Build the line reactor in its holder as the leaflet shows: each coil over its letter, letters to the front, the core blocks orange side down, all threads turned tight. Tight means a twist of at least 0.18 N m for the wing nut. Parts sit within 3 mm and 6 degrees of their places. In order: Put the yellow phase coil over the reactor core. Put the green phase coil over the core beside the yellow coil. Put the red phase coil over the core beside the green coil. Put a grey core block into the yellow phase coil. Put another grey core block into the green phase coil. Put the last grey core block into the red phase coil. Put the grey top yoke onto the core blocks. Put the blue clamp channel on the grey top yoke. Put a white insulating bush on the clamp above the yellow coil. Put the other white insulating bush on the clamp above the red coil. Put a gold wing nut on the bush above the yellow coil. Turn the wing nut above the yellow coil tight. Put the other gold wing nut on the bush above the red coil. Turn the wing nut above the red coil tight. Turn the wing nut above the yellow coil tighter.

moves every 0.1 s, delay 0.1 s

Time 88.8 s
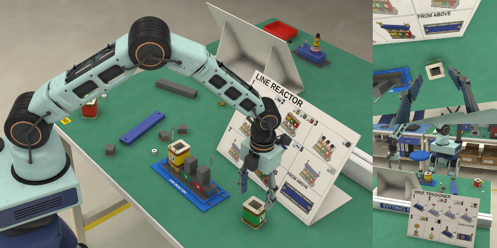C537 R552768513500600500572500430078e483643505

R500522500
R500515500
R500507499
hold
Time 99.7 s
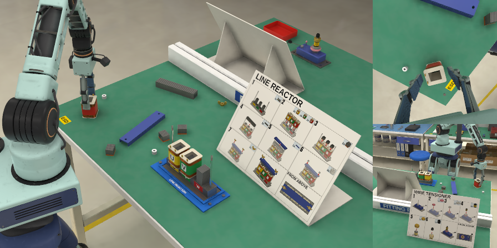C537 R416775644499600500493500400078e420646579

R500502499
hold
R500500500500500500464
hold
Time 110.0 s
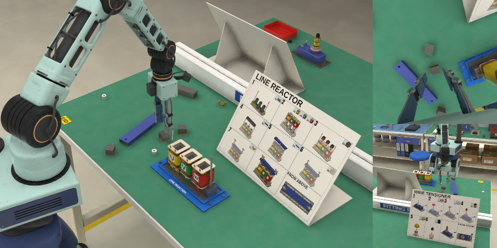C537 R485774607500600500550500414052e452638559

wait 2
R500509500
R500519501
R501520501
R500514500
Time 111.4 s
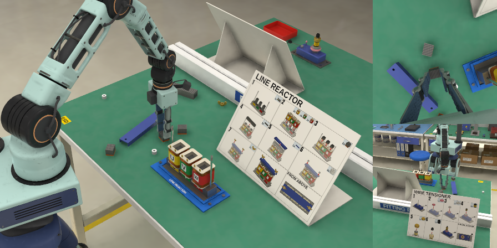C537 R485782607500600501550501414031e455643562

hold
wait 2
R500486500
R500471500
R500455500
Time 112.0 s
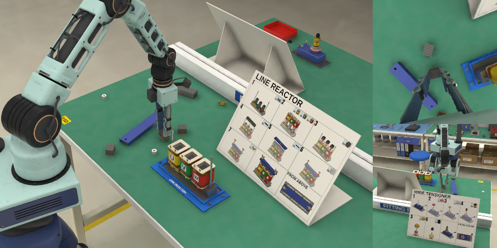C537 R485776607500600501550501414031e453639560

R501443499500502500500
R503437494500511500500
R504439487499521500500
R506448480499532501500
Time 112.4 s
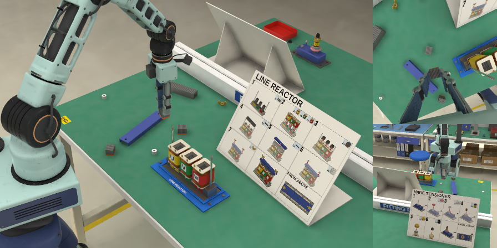C537 R486753605500600501540501408031e447629552

R509458473500540501500
R512470466500543500500
R514480460499543500500
R514487457500542501500
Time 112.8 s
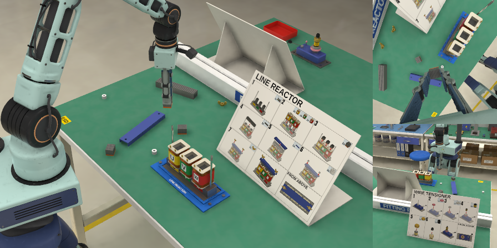C537 R489736592500600502481502402031e438619541

R516492454500542500500
R516505452499538500500
R515519454499531500500
R510532471500517500500
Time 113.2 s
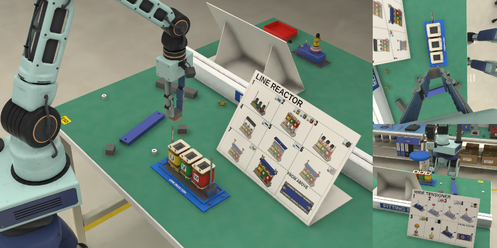C537 R496736572500600502429501430031e436615534

R505538487
R501532497
R500521500
R500509500
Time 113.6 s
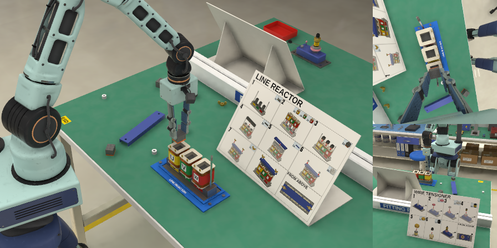C537 R498751566500600501422501437031e442618537

hold
hold
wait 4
R500501500
R499503500
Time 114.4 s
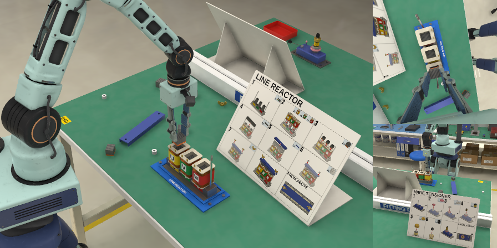C537 R498752566500600501422501437031e443619538

R499505500
R500505500499500499500
R500504500
R500504501
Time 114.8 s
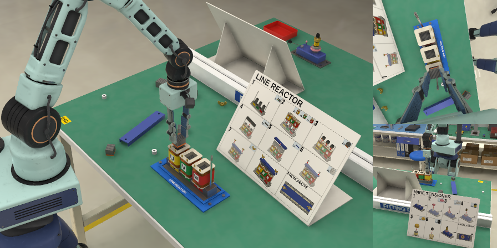C537 R498754566501600501422501437031e444620540

R500505500
R500505500
R499505500
R500505500
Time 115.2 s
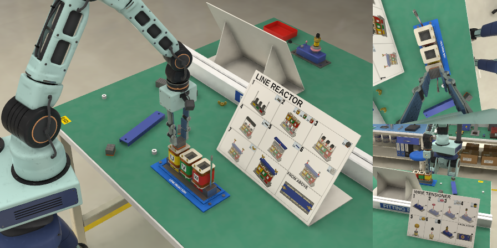C537 R498757567501600501422501437031e445621541

R500505500
R500504500
R500503500
hold
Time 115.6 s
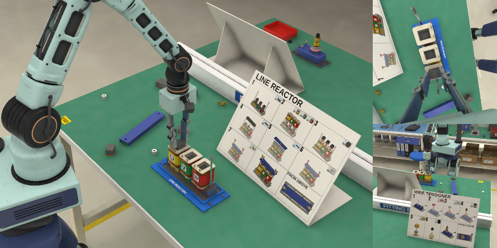C537 R498759567501600501423501437031e446622541

hold
hold
R500500500500500500510
hold
hold
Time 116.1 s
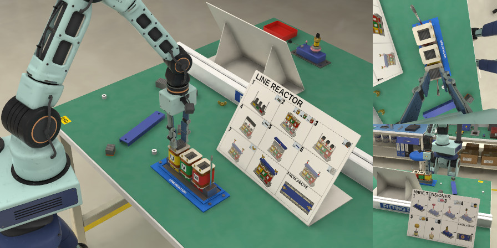C537 R498759567501600501423501437035e446622542

hold
hold
hold
R500486499500500500510
R500470500
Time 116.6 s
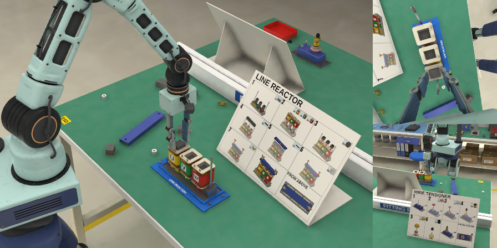C537 R498759567501600500423501437041e445621541

R500455505501502500500
R500451512500505501500
R502463530499511501500
R503484548499517500500e501508518
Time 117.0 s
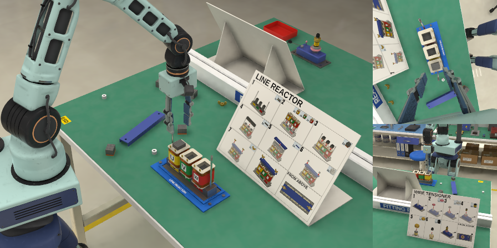C537 R498742569501600501420502440052e438616535

R503506557500522500500e509518532
R502519558500524501500
R502526557500524501500
R502529557501523500500
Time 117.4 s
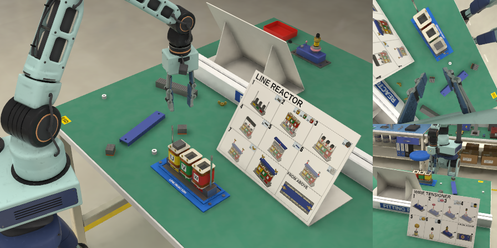C537 R499741591500600500406500467052e440623548

R502536550501520499500
R502543541501516499500
R502547527501509500500
R501546514
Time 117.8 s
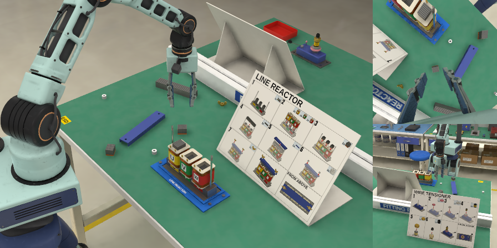C537 R500756613499600499400499497052e444639566

R501537504502500499500
R500528500
R500515499
hold
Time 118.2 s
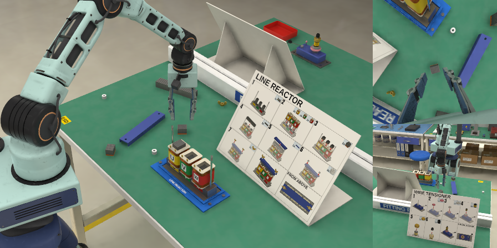C537 R500773617499600500400499499052e448649572

R500500500
hold
hold
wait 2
R500510500
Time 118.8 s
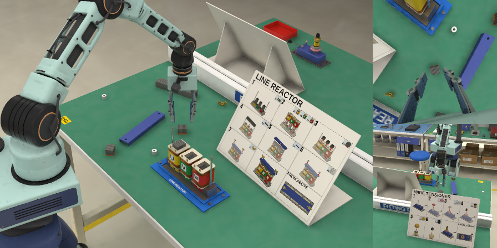C537 R500774617500600501400500499052e448649572

R500519500
R500520500
R500514500
R501507500
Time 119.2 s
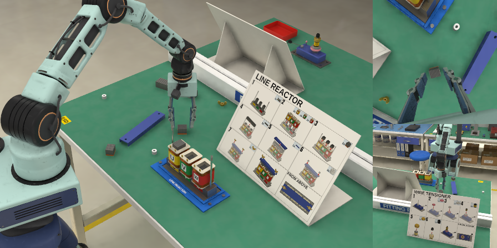C537 R500781617500600501400500499052e450654574

hold
R500500500
R500499500500500500466
hold
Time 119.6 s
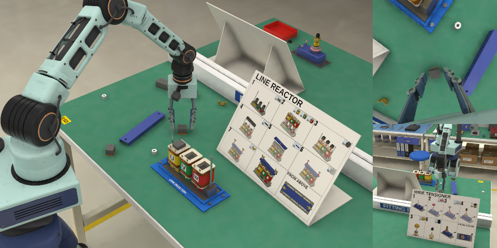C537 R500782617500600501400500499051e450654574

R500500500
hold
hold
hold
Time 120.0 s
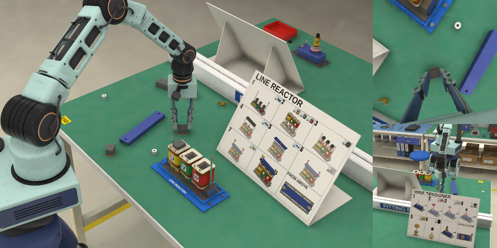C537 R500782617500600501400500499031e450654574

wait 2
R500487500
R501472498
R506457492500498500500
R512451483500494500500
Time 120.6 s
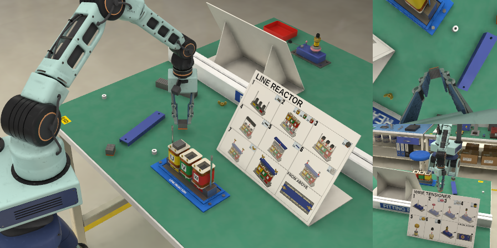C537 R501774616500600501400500498031e449650572

R523457469500489500500
R531467456500484500500
R531476449499480501500
R526479445499478501500
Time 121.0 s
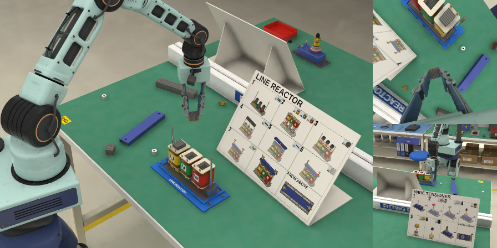C537 R511757600500600501402500479031e450638561

R513481442500479500500
R500481440500479500500
R488482441499480500500
R481486444499483500500
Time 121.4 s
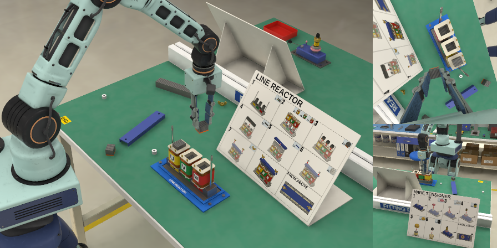C537 R515748575500600502414501448031e453627545

R480496453499490501500
R484507463499495501500
R492515480
R497517493
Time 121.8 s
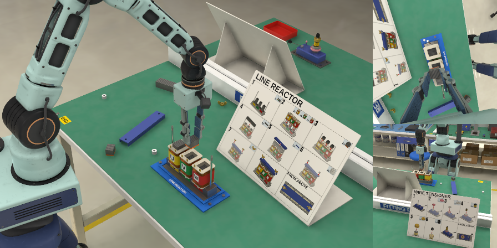C537 R507749555500600501423501437031e448619532

R500510500
hold
R500499500
hold
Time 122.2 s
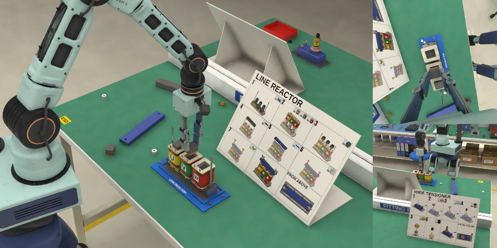C537 R507752555500600501422500437031e449620533

hold
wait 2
R500501500
R500503500
R499505500
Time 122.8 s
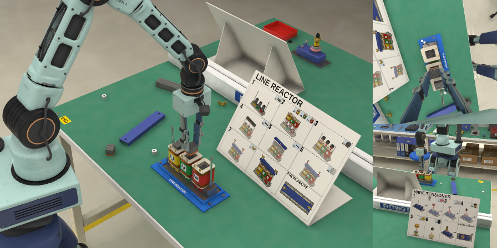C537 R507752555500600501422500437031e449620533

R499505500499500500500
R500505500
R500505501
R500505500
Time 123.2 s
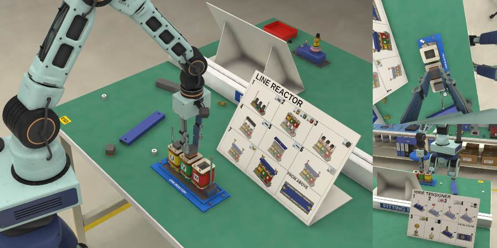C537 R507755555500600500422500437031e450621535

R500504500
R500504500
R500505500
R500505500
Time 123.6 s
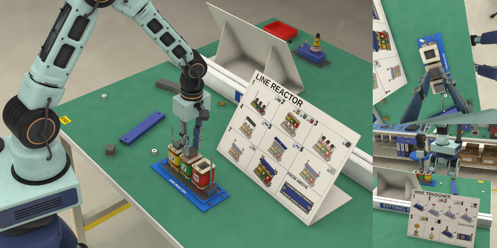C537 R507757555500600500422500437031e452623536

R500505500
R500504500
hold
hold
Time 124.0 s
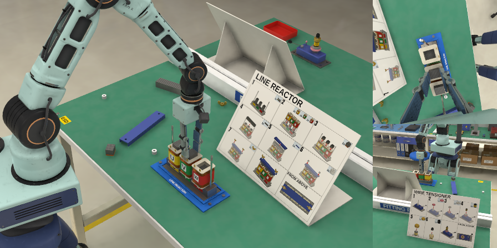C537 R507759555500600500422500437031e453623536

hold
R500500500500500500510
hold
hold
hold
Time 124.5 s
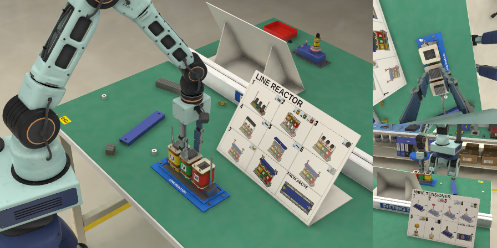C537 R507759555500600500422500437041e453623536

hold
hold
R500486500500500500510
R498471500
R487461500500497499500
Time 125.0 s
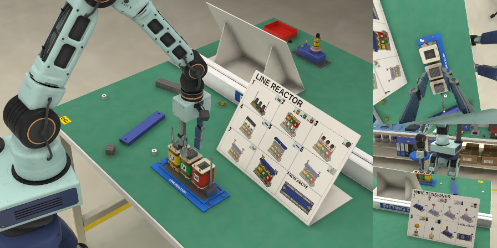C537 R507753555500600500422500437051e449621534

R473461500500493500500
R457480501500489500500
R446501502500486501500
R441515505499483501500
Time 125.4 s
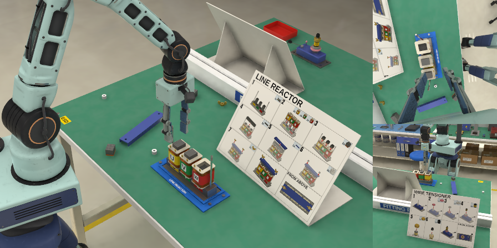C537 R493743555501600500431501428052e438613528

R443519508500482501500
R444520515500480501500
R447520523500480501500
R451521532500481501500
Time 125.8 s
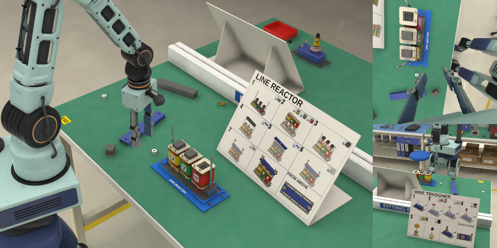C537 R468751561501600500454500411052e429611526

R457520537500482501500
R460520542500483501500
R464521544501485500500
R470524538501490500500
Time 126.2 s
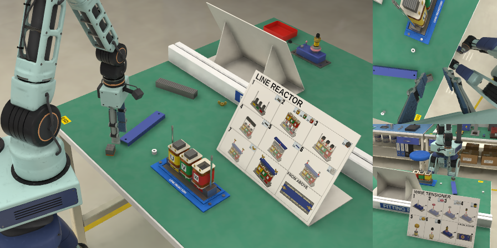C537 R447762580501600499482500402052e427616542

R477526529501495501500
R487526517501498501500
R496523506
R500513501
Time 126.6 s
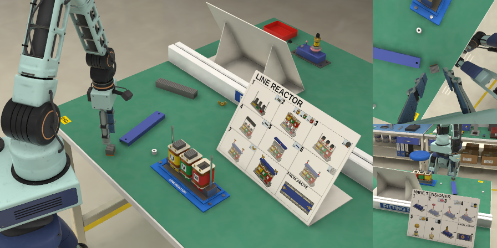C537 R441772589500600499487499401052e427622553

hold
hold
hold
hold
